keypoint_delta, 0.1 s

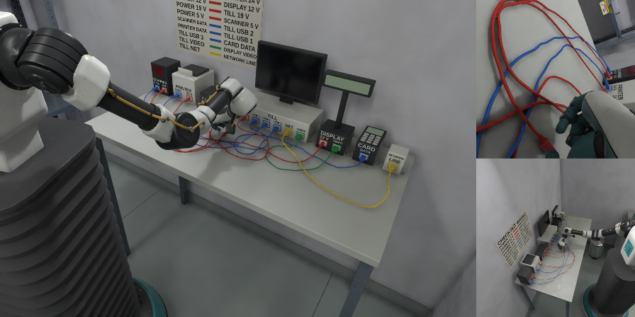R -34 677 1105, 15 91 38, -92 -1 39, 12, tips 18 28 106, 18 66 108, 7 43 73, -9 40 65, -21 39 59. Base. Camera 695, 2 59 81, 100 -3 0

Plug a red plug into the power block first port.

R507492521487515454484513467t500499500i500501500m499500501r499500500l500500500 B500500500
